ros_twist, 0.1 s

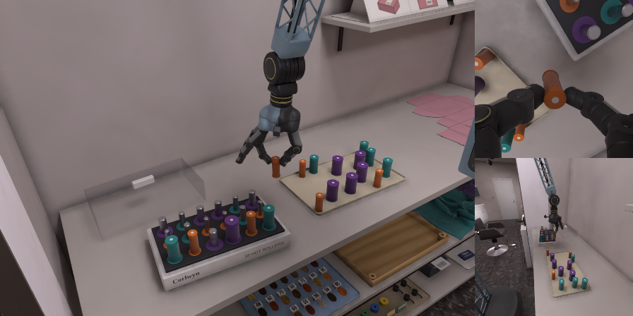R 720 106 186, 5 5 -100, 71 70 7, 19, tips 0 -22 175, 30 103 173, 0 20 177, -30 103 172. Camera -17 663 750, 74 -43 -52, -53 -85 -5

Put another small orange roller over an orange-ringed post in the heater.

twist: {linear: {x: -0.035, y: 0.238, z: 0.036}, angular: {x: 0.00, y: 0.00, z: 0.00}}
gripper: {position: 0.004}
thumb: {thumb_x: 0.000, thumb_y: 0.000, thumb_z: 0.000}
index: {index_x: 0.000, index_y: -0.016, index_z: 0.001}
middle: {middle_x: 0.000, middle_y: 0.000, middle_z: 0.000}
ring: {ring_x: 0.000, ring_y: -0.016, ring_z: 0.001}
